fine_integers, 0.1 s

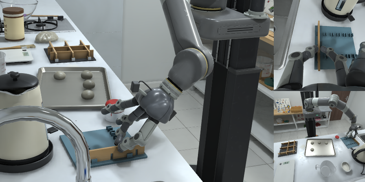R 612 549 56, 66 -7 -75, -4 -100 6, 5, tips 0 -15 176, 30 125 157, 0 13 178, -30 125 157. Camera 1006 1550 643, -36 -85 -38, -93 38 4
61191,54860,5626,28740,-286,10761,520,0,-1541,17609,3034,12473,15661,0,1308,17791,-3034,12454,15702

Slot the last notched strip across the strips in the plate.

61122,54868,4852,28749,-271,10763,535,0,-1533,17615,3034,12481,15653,0,1322,17819,-3034,12524,15700
